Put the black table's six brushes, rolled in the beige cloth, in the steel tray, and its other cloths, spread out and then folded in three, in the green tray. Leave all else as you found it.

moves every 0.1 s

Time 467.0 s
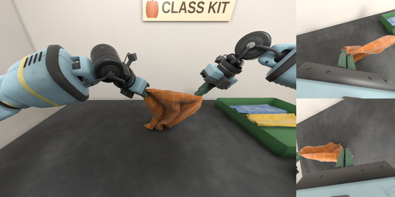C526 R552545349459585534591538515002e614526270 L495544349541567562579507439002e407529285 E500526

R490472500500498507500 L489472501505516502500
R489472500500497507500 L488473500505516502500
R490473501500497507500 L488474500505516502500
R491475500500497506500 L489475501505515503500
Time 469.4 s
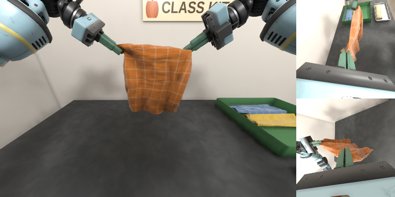C526 R533503349425562525567569528002e595514277 L475502349575561525500538407002e410518282 E500526

hold
hold
hold
hold
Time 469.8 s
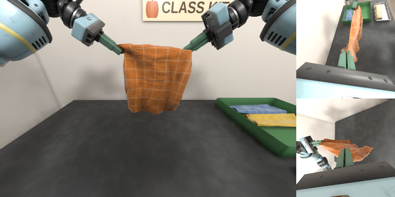C526 R533503349425562525567569528002e595514277 L475502349575561525500538407002e410518282 E500526

hold
hold
hold
hold
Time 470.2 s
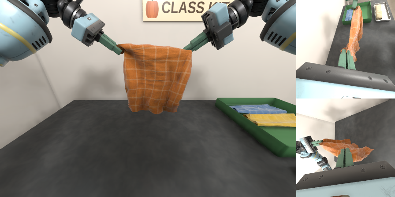C526 R533503349425562525567569528002e595514277 L475502349575561525500538407002e410518282 E500526

R502508512 L498508513500499501500
R502516525500501498500 L499516525500499502500
R501524531500501497500 L500525531499498503500
R500527528500501497500 L500528528499498503500
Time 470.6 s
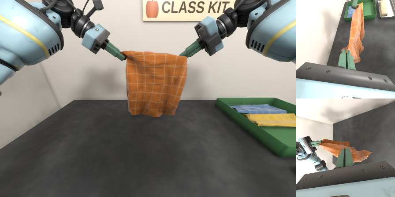C526 R532510359427564525568568527002e588515280 L475509359573563525499537407002e416518284 E500526

R501528515500502496500 L499528515500498504500
R502527502500502496500 L499526502500498505500
R503526493501502496500e529512495 L499526493500498505500
R503528489500502495500 L499527488500498505500
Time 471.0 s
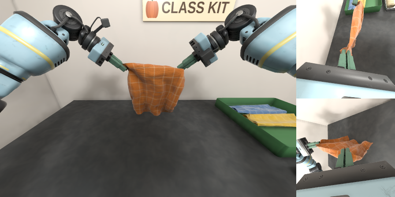C526 R533521360432567528573563526002e592520281 L475521360568568527499538407002e413524286 E500526

R502529484500502495500 L498529484500497504500
R502530479500502495500 L498530480499498504500
R503530474499502495500 L499530474499498505500e470513490
R503530470499502495500 L500530469499498505500
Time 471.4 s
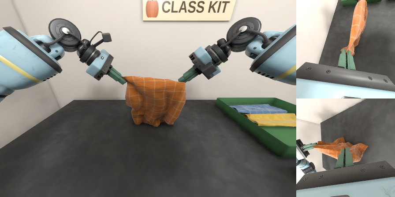C526 R533533349437572529578558523002e605524276 L475532349563572529500538407002e400531282 E500526

R502530468500502495500e529507482 L499530467499498505500
R502530468500501495500 L498530468500498504500
R502532469499501496500 L499531470500498504500
R502534472499502496500 L499533472499499505500
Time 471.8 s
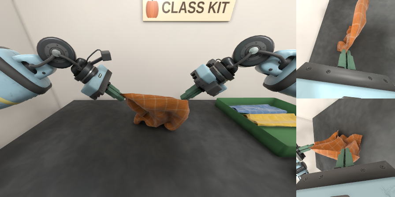C526 R533546336442576531582554521002e616528269 L475545336558575531500538408002e389536277 E500526

R503533473500502495500 L499532473499499505500
R502533473500501495500 L499532472499498504500
R502532473499501495500 L499532472499498504500
R502532473499502495500 L499533472499498505500
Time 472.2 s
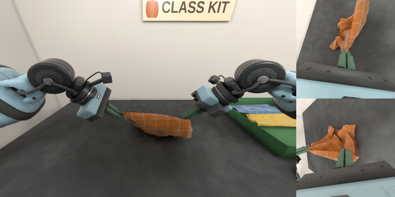C526 R534559324448579532585548520002e623532264 L474559324552579532500538407002e383541273 E500526

R502532473500502495500 L499532473500498505500
R502531472500502495500 L499530473500498505500
R502529471499502494500e508501491 L500529471499498506500
R502528471499502493500 L500528471499497506500
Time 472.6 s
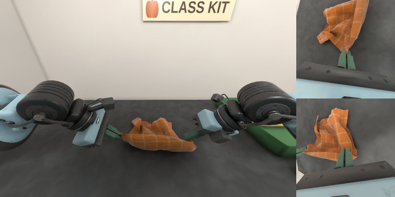C526 R534572312455583533589541517002e627535260 L474572312545583533500537407002e379544270 E500526

R502526472499503493500 L499526472498497506500
R501524474498503493500 L499523474498498507500
R501519477498502494500 L499519476498498507500
R501515480498502494500 L499515479498498506500
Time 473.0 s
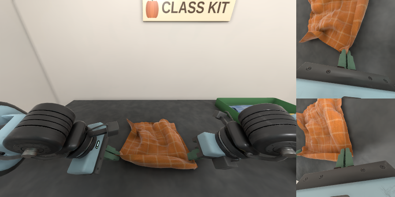C526 R534582301464587533593533512002e627536259 L474581301535588533500535406002e379546270 E500526

R501511484499502495500 L499511484499498504500
R501507488499501496500 L500507489499499503500
R501504494 L500504494
L500501498e501497500
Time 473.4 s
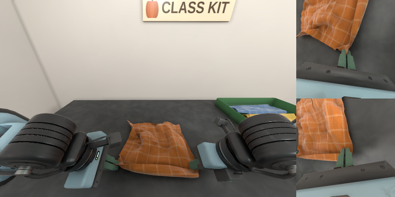C526 R535584297469589533595529511002e626535260 L473584297531589532500534406002e380546271 E500526

Le499496499
hold
hold
E500502
E500518
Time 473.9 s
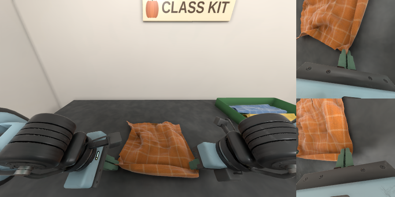C526 R535584297469589533595529511002e626535260 L473584297531589532500534406002e380545271 E500526

E500546
E500572
E500582
E500570
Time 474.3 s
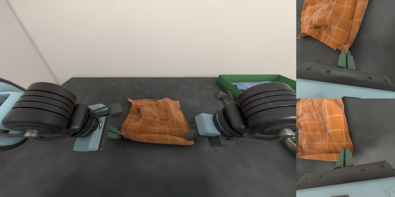C541 R535579299469589533595529510002e626530261 L474578299532589532499534406002e380539273 E500540

hold
R500500499
hold
hold
